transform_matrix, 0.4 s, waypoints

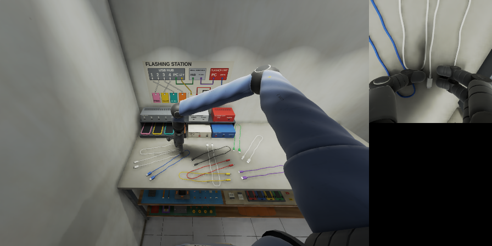R 734 -65 3, 7 1 -100, 98 16 7, 22, tips 0 -22 158, 15 22 160, -15 23 161. Base. Camera 142 -17 757, 75 -11 -65, -15 -99 0
matrix: -0.161 0.984 0.071 0.734 0.987 0.161 0.011 -0.065 0.000 0.072 -0.997 0.003; gripper: 0.022; thumb: 0.000 -0.022 0.158; index: 0.015 0.022 0.160; middle: -0.015 0.023 0.161
base: 0.000 0.000 0.000

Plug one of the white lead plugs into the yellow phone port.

matrix: -0.184 0.983 0.008 0.733 0.983 0.184 0.003 -0.065 0.002 0.009 -1.000 0.001; gripper: 0.012; thumb: 0.000 -0.017 0.156; index: 0.015 0.015 0.158; middle: -0.015 0.016 0.158
